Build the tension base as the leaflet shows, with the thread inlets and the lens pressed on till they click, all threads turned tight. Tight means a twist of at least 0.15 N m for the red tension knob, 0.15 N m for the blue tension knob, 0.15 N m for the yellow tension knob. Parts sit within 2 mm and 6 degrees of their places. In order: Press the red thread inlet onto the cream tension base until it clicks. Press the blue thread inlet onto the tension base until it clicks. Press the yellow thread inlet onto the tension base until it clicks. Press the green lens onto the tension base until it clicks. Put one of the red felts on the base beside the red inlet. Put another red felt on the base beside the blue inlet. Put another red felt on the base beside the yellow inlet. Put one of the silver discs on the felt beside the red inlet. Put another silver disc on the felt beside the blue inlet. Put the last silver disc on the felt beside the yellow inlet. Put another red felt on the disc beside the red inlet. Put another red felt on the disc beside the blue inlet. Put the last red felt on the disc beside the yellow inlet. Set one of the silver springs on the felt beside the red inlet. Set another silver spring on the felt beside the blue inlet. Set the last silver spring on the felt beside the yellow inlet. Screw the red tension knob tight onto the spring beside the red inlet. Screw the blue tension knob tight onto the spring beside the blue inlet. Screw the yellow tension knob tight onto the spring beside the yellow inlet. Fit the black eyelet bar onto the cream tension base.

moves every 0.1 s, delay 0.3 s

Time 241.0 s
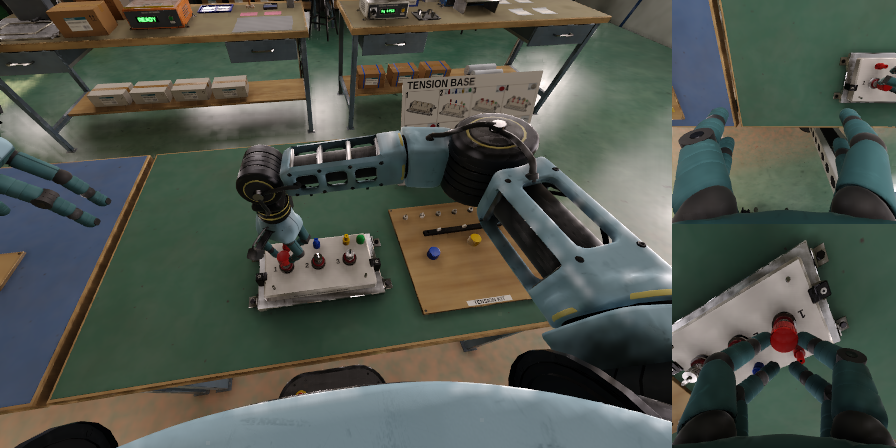C555 R474623321500600500406500533022t519482631i519519631m481509628r481491629e549556315 L401569305500600500599500513112t519566631i519434631m481434631r481566631e374547242

R504498498500517500500i500459474
R506498496500533500500t500526487
R508499494500549500500m500474482
R508499492500560500500i500459475
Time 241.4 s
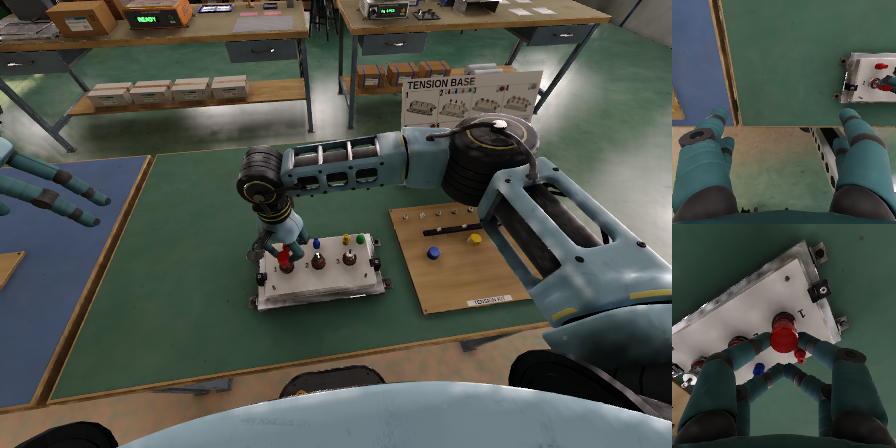C555 R474623321500600500407500537019t519483630i519518631m481505626r481495626e550556315 L401569305500600500599500513112t519566631i519434631m481434631r481566631e374547242

R507499491500565500500
R505499490500567500500i500460475r500526482
R503499489500568500500e501496501
R501499489499568500500e499497500
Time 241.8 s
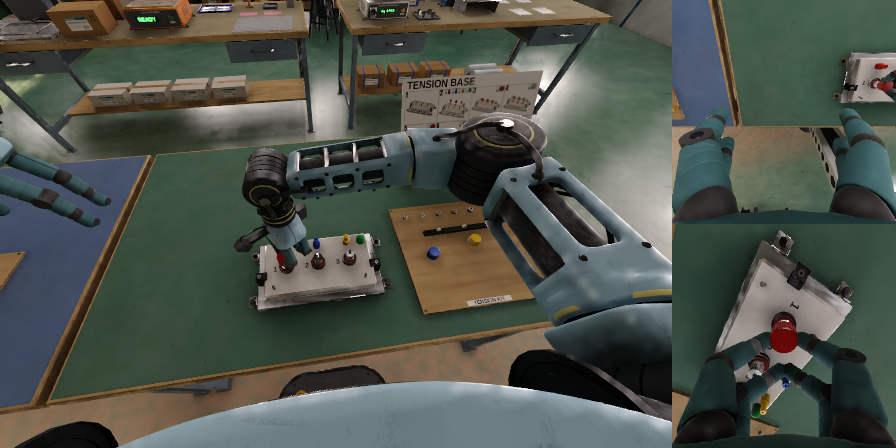C555 R476623319500600501443500582019t519483630i519518631m481505627r481495627e552556315 L401569305500600500599500513112t519566631i519434631m481434631r481566631e374547242

R499499489499568500500e498499500 Le500501502
R496499490500568500500
R495499492500568500500
R493499493500567501500
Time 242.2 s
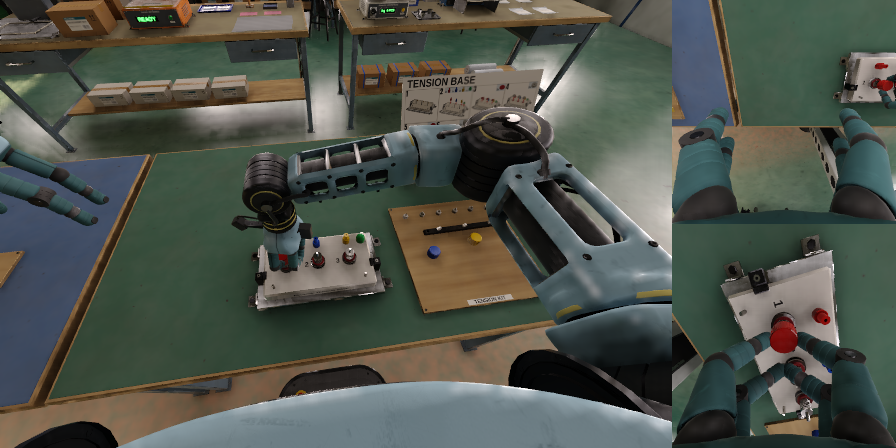C555 R477622316500600500522500598019t519482630i519518631m481505627r481495627e553555316 L401568305500600500599500513112t519566631i519434631m481434631r481566631e374547242

R492499495500568501500t500525488m500475483
R491499498500568500500
R491499500500568500500
R491499502501568500500
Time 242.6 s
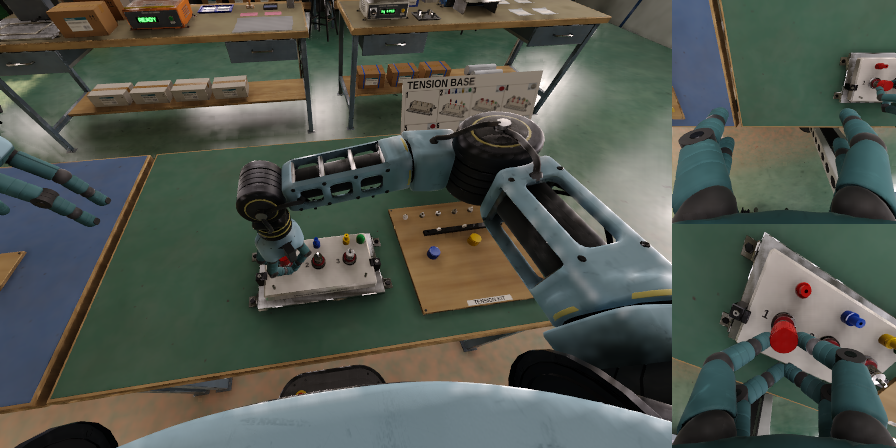C555 R475623312500600500586500551019t519482630i519518631m481505627r481495627e551556316 L401569305500600500599500513112t519566631i519434631m481434631r481566631e374547242

R491499504501568500500
R492499506501568500500i500461476r500525483
R494499508500568500500
R496499509500568500500
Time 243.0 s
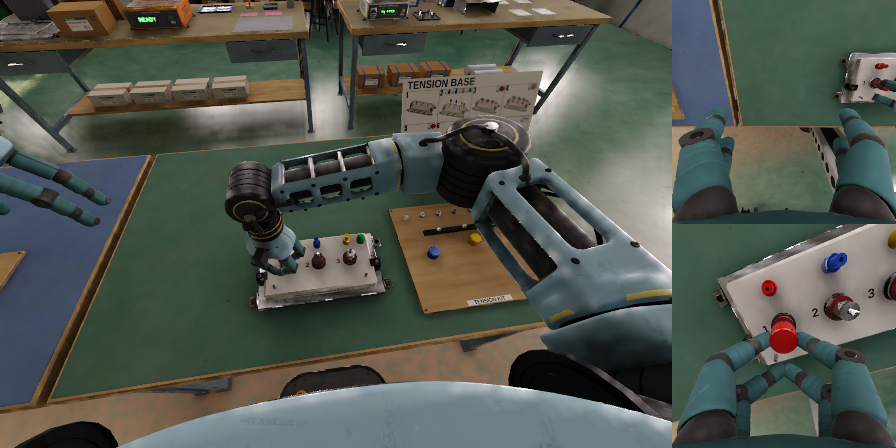C555 R471623312500600500596500471019t519482630i519518631m481505627r481495627e548557315 L401569305500600500599500513112t519566631i519434631m481434631r481566631e375547242

R498499510501568500500
R500499511501568500500
R502499511501568500500
R504499511500565500500
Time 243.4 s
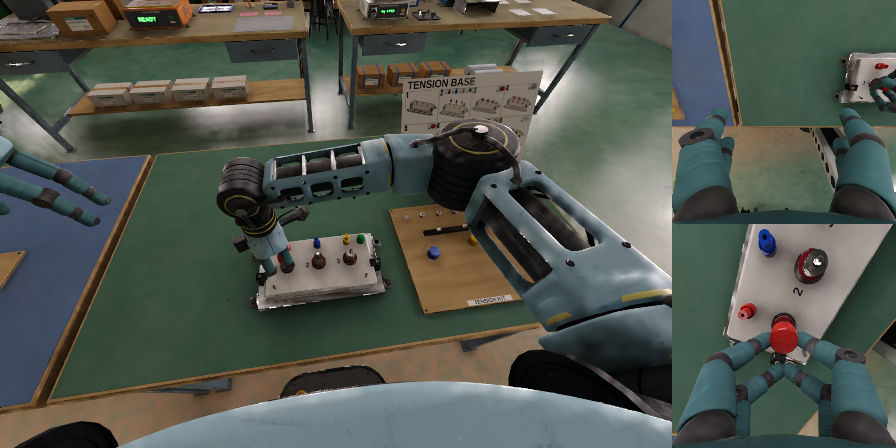C555 R468623314500600499543499410020t519482630i519518631m481505627r481495627e545557314 L401569305500600500599500512112t519566631i519434631m481434631r481566631e375547242

R506499509500560500500
R506499508500553499500
R507499506500546499500
R507499504500537499500
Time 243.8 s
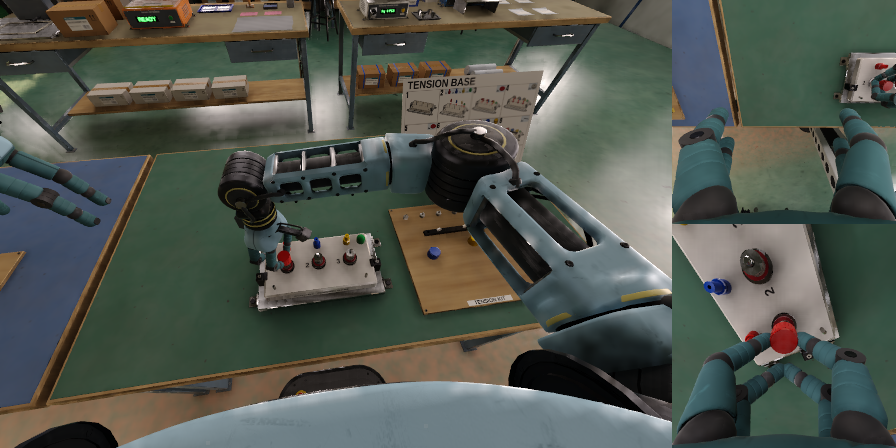C555 R468623318500600500465500406020t518482630i519518631m481505627r481495627e545558314 L401569305500600500599500512112t519566631i519434631m481434631r481566631e375547242

R507499501500529500500t501523489i500461476m500476484r500524484
R507499499500520500500i500462477r500523484
Rt502521490i500463478m500477485r500523485
R504499497500505499500i499464479m500478486r500522486
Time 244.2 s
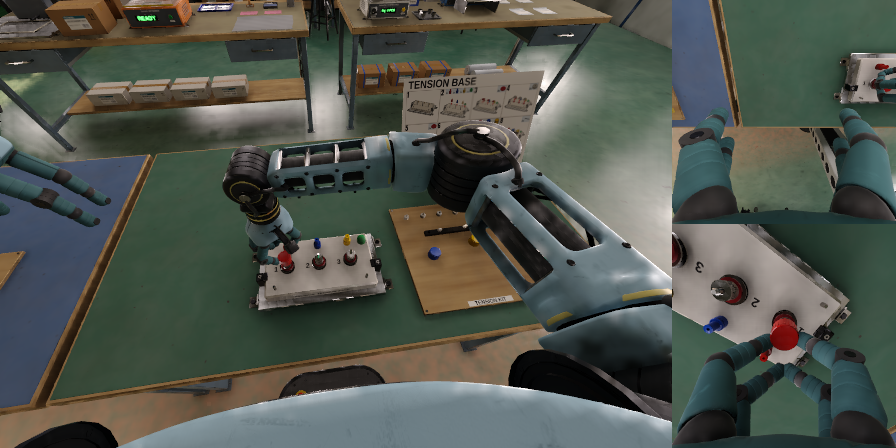C555 R469623320500600500423500437018t517484630i519518631m481505627r481495627e546558314 L401569305500600500599500512112t519566631i519434631m481434631r481566631e375547241

Ri499464479
hold
Rt502520491i499464479m500479486r500521486
R504498497t501510496i499480492m500489494r500511494
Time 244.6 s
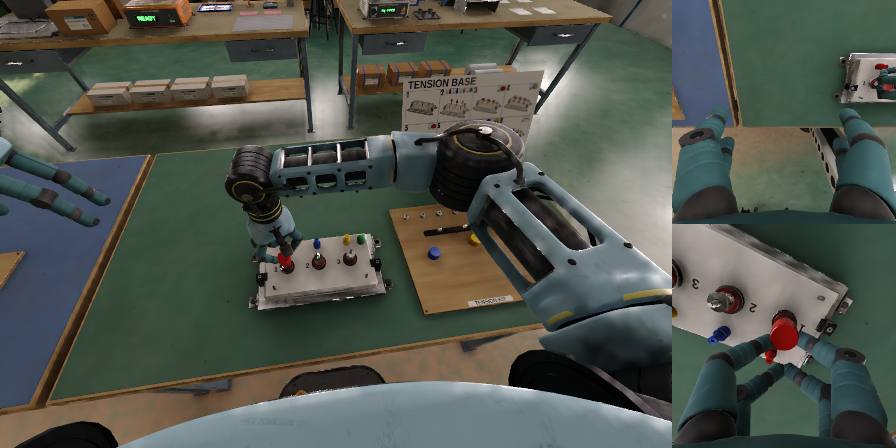C555 R470623321500600500415500447018t517484630i519518631m481505627r481495627e547558314 L401569304500600500599500512112t519566631i519434631m481434631r481566631e375547241

R504496497t500501500i500499500m500499500r500501500
R504495497t500498500i500502500m500502500r500498500
R503496497t501496500i500503500m500504500r500496500
Rt501492500i500506499m500512501r500487501
R501499499500500500500t501490501i500506499m500515503r500485503
Rt501495501i500505499m500514503r500486503
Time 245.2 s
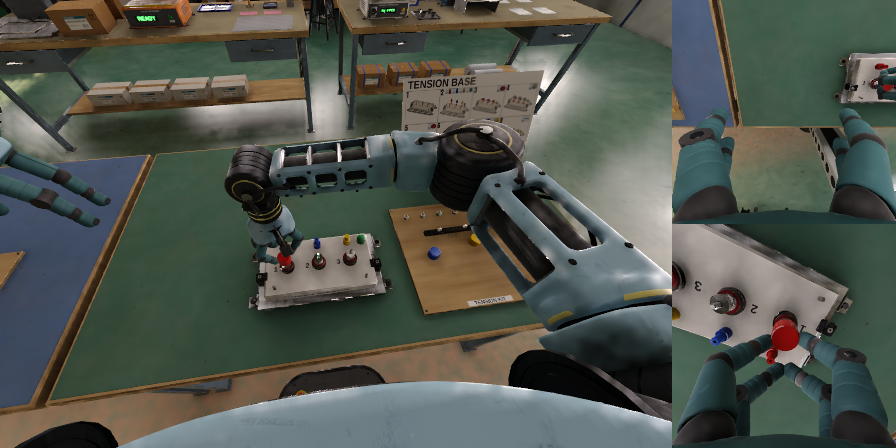C555 R470622321500600500415500448023t516482630i519521632m481507628r481493628e547558314 L401569304500600500599500513112t519566631i519434631m481434631r481566631e375547241

Ri500501499m500510502r500491502
R501494499t501501500i500499500r500494501
R501484499
R509475499500494500500m500502501
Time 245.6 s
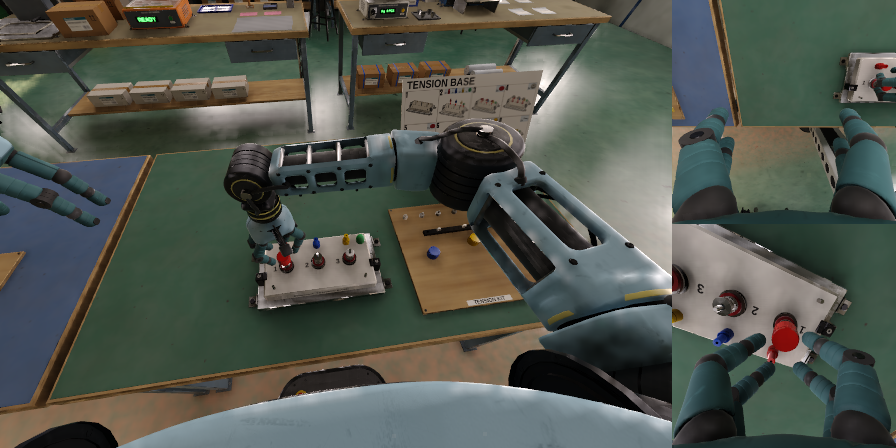C555 R470622321500600500415500448038t518473631i519527631m481520630r481480630e546558315 L401569305500600500599500513112t519566631i519434631m481434631r481566631e374547242

R522471500500482500500
R538476501500469500500
R552488502500459500500
R560500502500453500500
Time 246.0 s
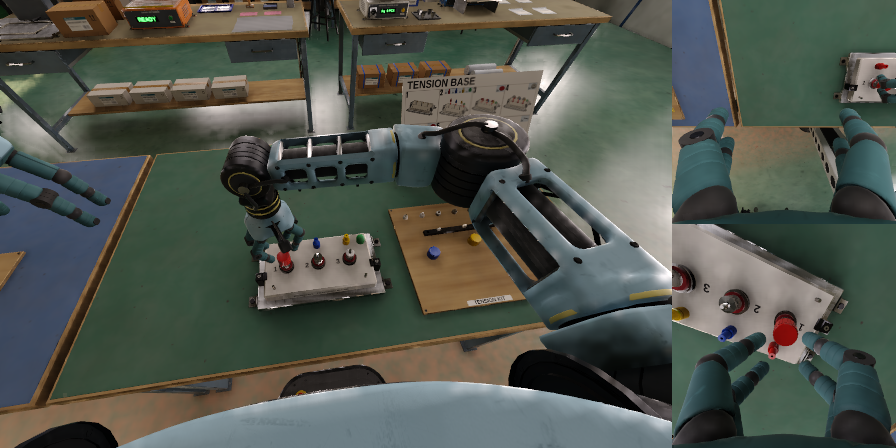C555 R470617321500600500415500447037t518474631i519527631m481525631r481475631e547556315 L401569305500600500599500513112t519566631i519434631m481434631r481566631e374547242

R563508502500450500500
R563512501500449499500
R563514501500449499500
R563515502499449499500
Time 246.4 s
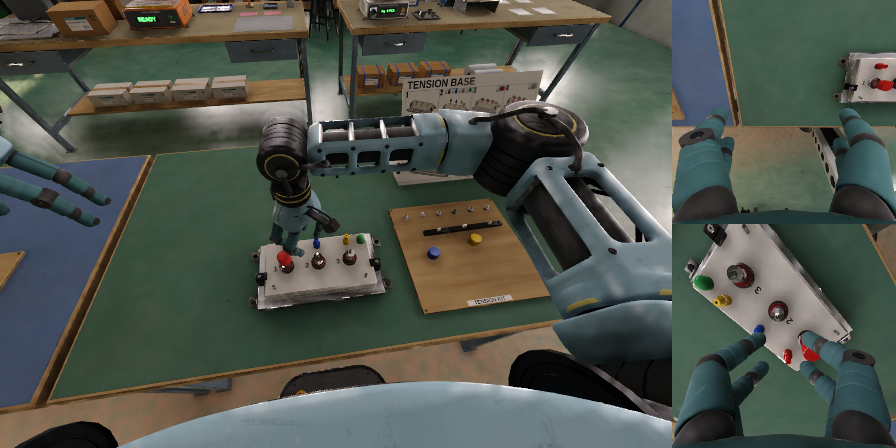C555 R486612322500600501446500416036t518474631i519526631m481526631r481475631e563553316 L401569305500600500599500513112t519566631i519434631m481434631r481566631e374547242

R563515502499449499500e554502478
R563515502500449499500e553500473
R563515501500449499500
R563514501500449499500
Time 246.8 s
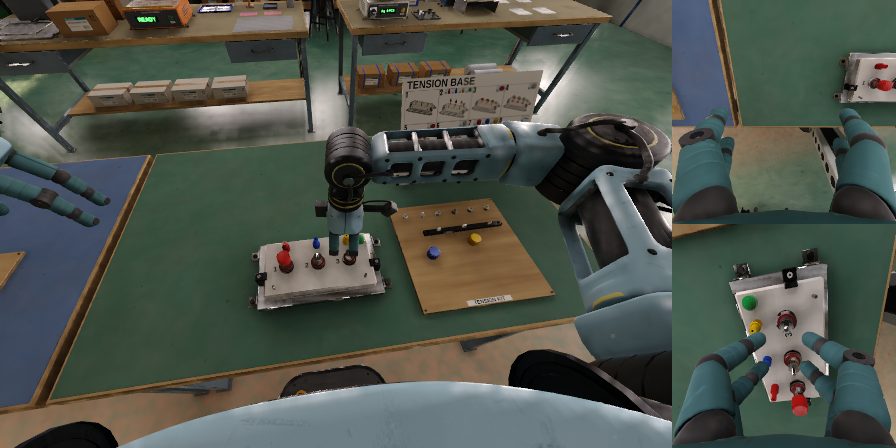C555 R507616323499600501505501400036t518474631i519526631m481526631r481475631e584555311 L401569305500600500599500513112t519566631i519434631m481434631r481566631e374548242

R563514501500449499500
R562515501500449499500
R562516502500449499500
R560517502500451499500
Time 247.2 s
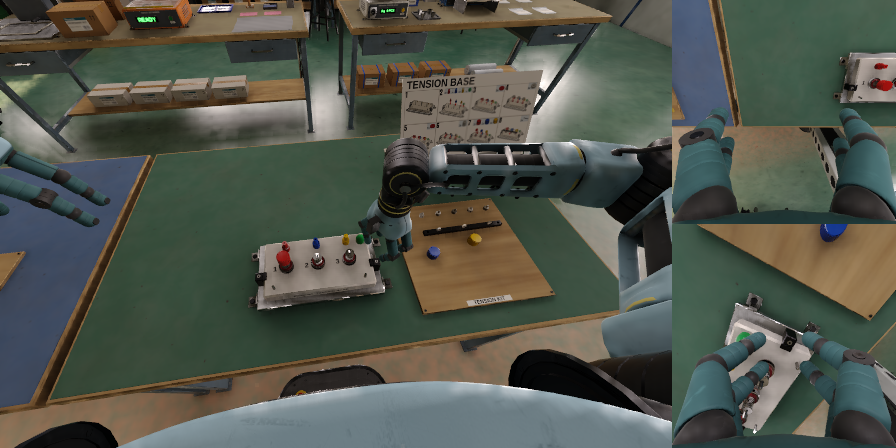C555 R529622323500600500563500422036t518474631i519526631m481526631r481475631e602555300 L401569305500600500599500513112t519566631i519434631m481434631r481566631e374548242

R557518502500454500500
R547519501500461500500
R534519500500471500500
R520515500501482499500
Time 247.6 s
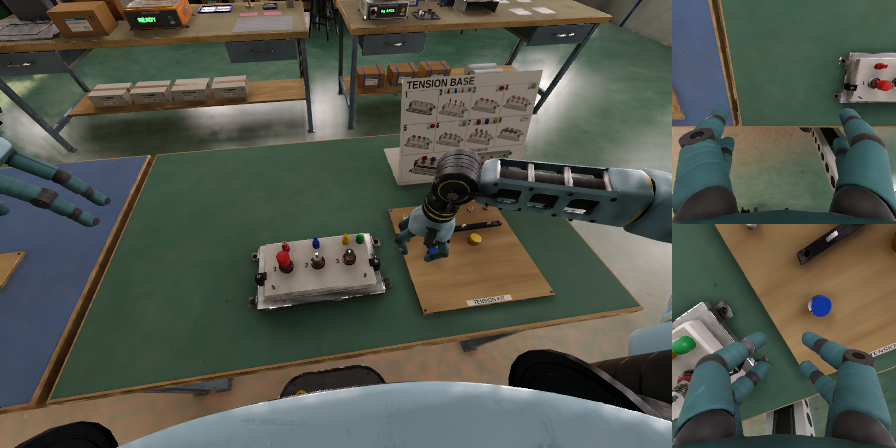C555 R551627324500600500596500472036t518474631i519526631m481526631r481475631e616557286 L401569305500600500599500513112t519566631i519434631m481434631r481566631e374548242

R510508500
hold
hold
R500499499500500500500
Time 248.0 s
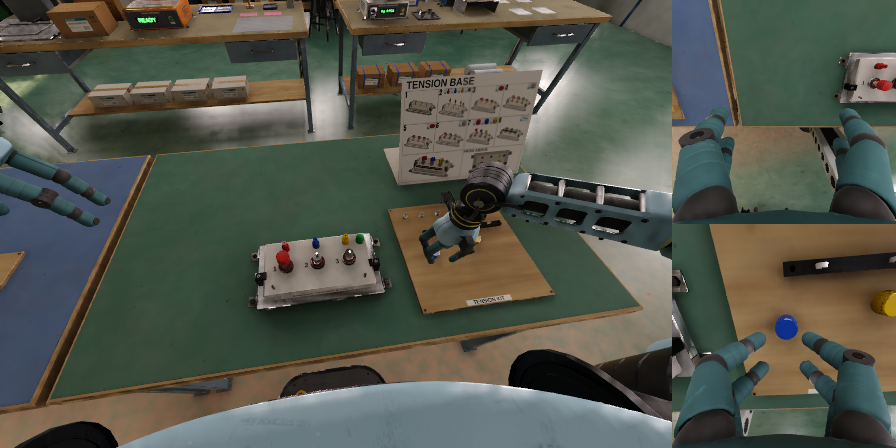C555 R564634325500600500599500511036t518474631i519526631m481526631r481475631e620558277 L401569305500600500599500513112t519566631i519434631m481434631r481566631e374548242

hold
hold
R500500499
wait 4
R499500499
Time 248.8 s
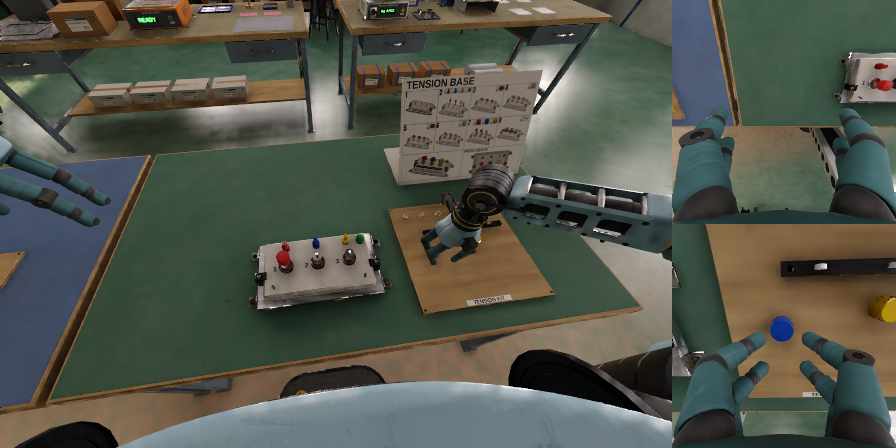C555 R565635325500600500599500514036t518474631i519526631m481526631r481475631e621558276 L401569305500600500599500513112t519566631i519434631m481434631r481566631e374548242

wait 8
R500506500
R499512500
R499517499
R499516499
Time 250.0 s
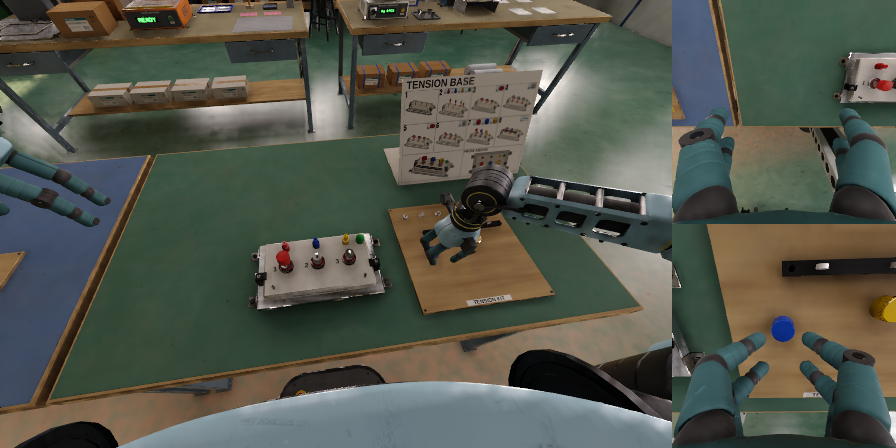C555 R565635325500600500599500513036t518474631i519526631m481526631r481475631e621558276 L401569305500600500599500513112t519566631i519434631m481434631r481566631e374548242

R500511499
hold
hold
hold
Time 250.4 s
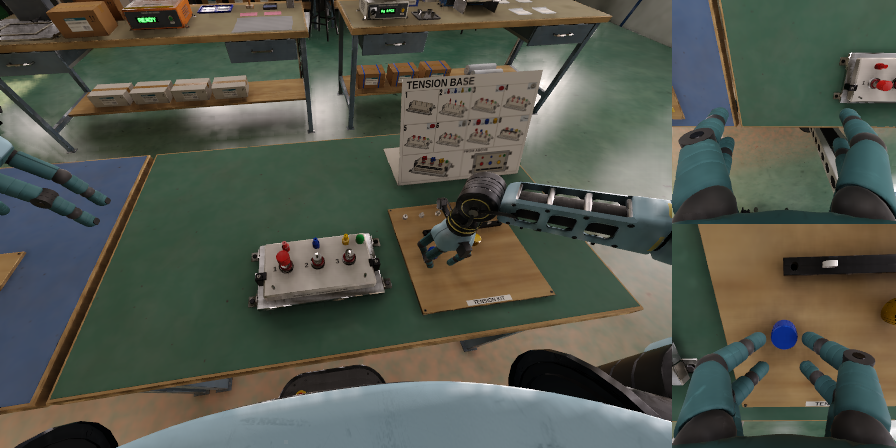C555 R565640325500600500599500514036t518474631i519526631m481526631r481475631e620559278 L401569305500600500599500513112t519566631i519434631m481434631r481566631e374548242

Rt500505500i500495500m500494500r500504500
hold
Rt500505500i500495500r500504500
Rt500505500i500495500m500496500r500504500
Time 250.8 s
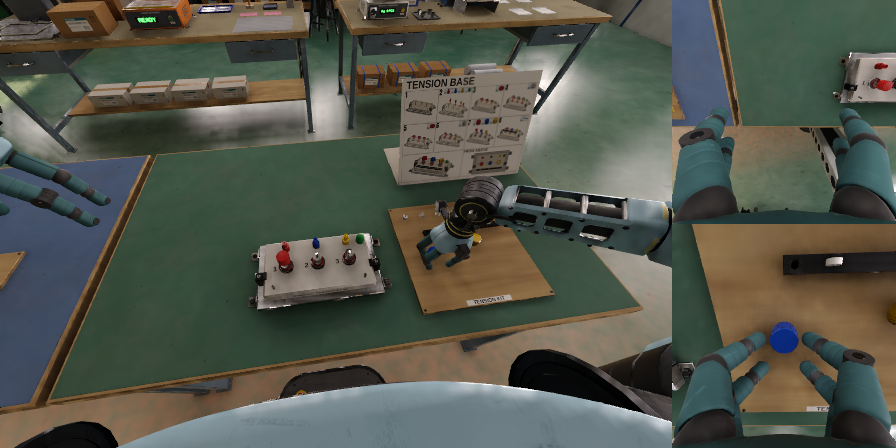C555 R565641325500600500599500514036t518474631i519526631m481526631r481475631e620559278 L401569305500600500599500513112t519566631i519434631m481434631r481566631e374548242

Rt500501500i500499500m500498500r500501500
Rt500504499i500494498m500494498r500505499
Rt500506497i500489496m500490496r500509497
Rt500507497i500488496m500489496r500510497
R500498499t500508497i500488496m500491497r500508497
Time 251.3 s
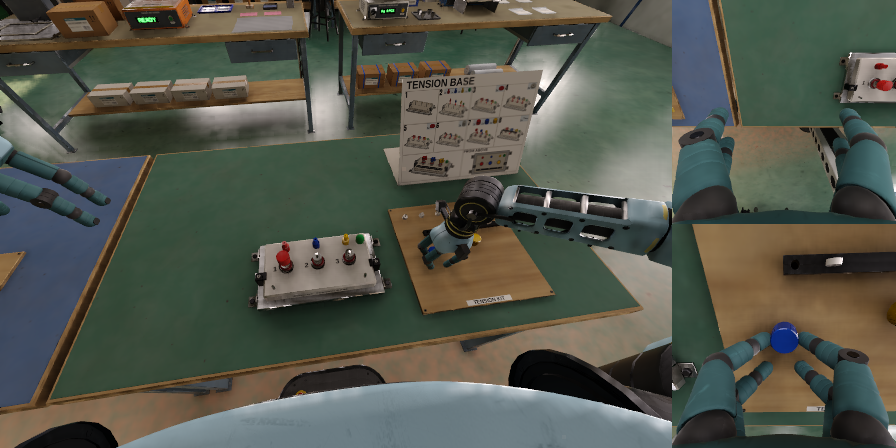C555 R565641325500600500599500514026t518480631i519522631m481519631r481480631e620559278 L401569305500600500599500513112t519566631i519434631m481434631r481566631e374548242

R498490499500498500500i500488497m500495499
R495480499500494500500t500507499r500502500
R484472499500482500500e497490508
R471469499500470500500e492489517
